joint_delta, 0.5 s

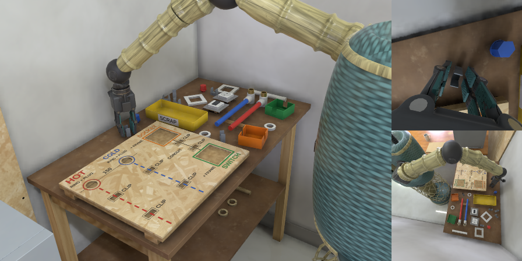R joints 115 -4 10 66 -11 -49 46, 933 -94 28, 0 -1 -100, -52 -85 1, 34. Torso joints 615. Base. Camera 10 809 739, 48 -72 -50, -84 -54 -3

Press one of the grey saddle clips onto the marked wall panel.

R500499500499500499500466 B500500500
